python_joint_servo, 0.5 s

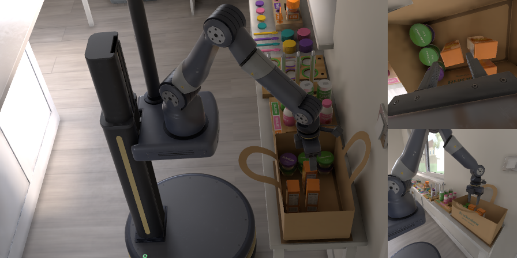R joints 31 37 88 4 50 -37, 471 -232 156, 10 1 -100, 6 -100 0, 56. Torso joints 497. Base. Camera 257 -1338 1468, -9 69 -72, 99 2 -11
arm.servo_j([0.542, 0.650, 1.537, 0.076, 0.875, -0.649])
arm.gripper.move(0.056)
torso.move(0.497)
base.move(0.000, 0.000, 0.000)

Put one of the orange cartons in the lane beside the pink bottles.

arm.servo_j([0.540, 0.693, 1.553, 0.079, 0.817, -0.653])
